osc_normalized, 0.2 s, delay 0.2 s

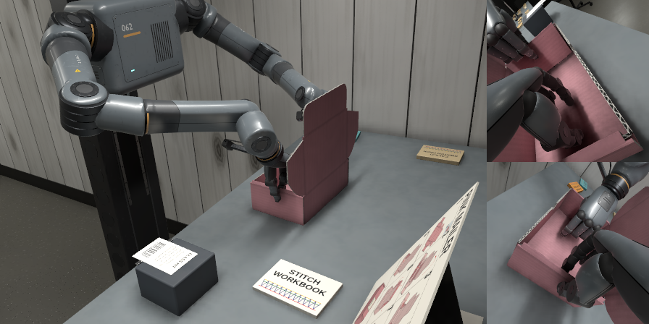R 557 -45 67, 2 -4 -100, 5 100 -4, 3, tips 16 30 122, 24 54 123, 6 45 64, -14 42 57. L 542 113 18, 0 2 -100, 0 100 2, 25, tips 17 -15 123, 26 -70 123, 6 -44 73, -13 -41 65. Base. Camera 1089 -875 627, -55 72 -43, 81 58 -8

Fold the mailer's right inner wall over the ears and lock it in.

[-0.004, 0.002, -0.004, 0.003, -0.001, 0.006, 1.00, 0.000, 0.000, 0.000, 0.000, 0.000, 0.000, 0.000, 0.000, 0.000, 0.000, 0.000, 0.000, 0.000, 0.000, 0.000, 0.000, 0.000, 0.000, 0.44, 0.000, 0.000, 0.000, 0.000, 0.000, 0.000, 0.000, 0.000, 0.000, 0.000, 0.000, 0.000, 0.000, 0.000, 0.000]
